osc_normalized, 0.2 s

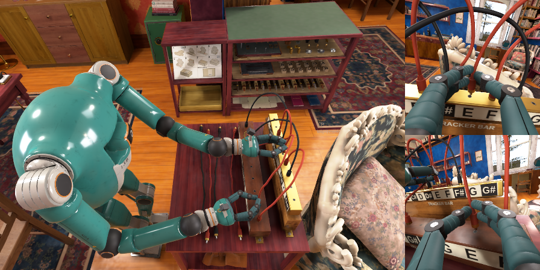R 625 -172 108, 94 33 5, 34 -93 -12, 3, tips 0 -10 145, 12 6 147, -12 15 146. L 733 2 193, 100 0 1, 0 -100 9, 3, tips 0 11 146, 12 -6 147, -12 -12 146. Base. Camera 500 -535 888, -6 65 -76, 100 2 -6

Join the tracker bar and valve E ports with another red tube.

[0.009, 0.006, -0.034, 0.034, 0.003, 0.000, 1.00, 0.000, 0.000, 0.000, 0.000, 0.000, 0.000, 0.000, 0.000, 0.000, 0.012, 0.002, -0.032, -0.006, 0.016, 0.000, 1.00, 0.000, 0.000, 0.000, 0.000, 0.000, 0.000, 0.000, 0.000, 0.000, 0.000, 0.000, 0.000]
